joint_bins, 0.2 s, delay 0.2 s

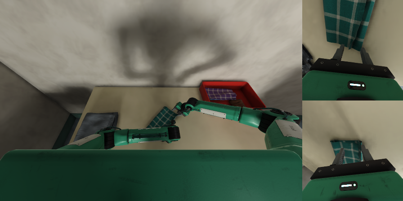R joints 51 46 -90 93 -120 42 89, 551 -211 45, 21 31 -93, -56 -74 -37, 54. L joints 30 2 -86 90 17 -107 47, 355 -64 41, 20 31 -93, -57 -74 -37, 54. Torso joints 836. Base. Head 0 54. Camera 128 -2 817, 58 0 -82, 0 -100 0

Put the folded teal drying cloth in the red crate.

131 126 127 130 127 140 133 132 128 130 133 132 133 132 125 135 128 128 128 128 128 128
